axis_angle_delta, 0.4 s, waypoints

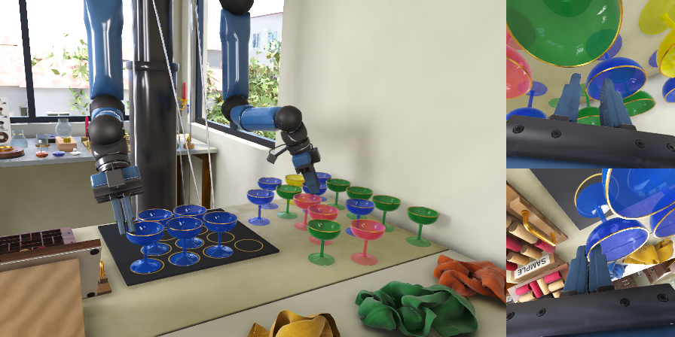R 525 -307 748, 60 -1 -80, 27 95 19, 7. L 455 276 741, 15 40 -90, -69 70 20, 28. Base. Camera 1281 -541 1070, -79 56 -24, 57 82 4

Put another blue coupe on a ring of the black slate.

right position: 0.0 0.0 -0.2; rotation: 0.82 -0.47 0.32 0.2; gripper: 2.8
left position: 0.0 0.0 -0.4; rotation: -0.21 -0.75 -0.63 0.2; gripper: 0.0
base: 0.0 0.0 0.0
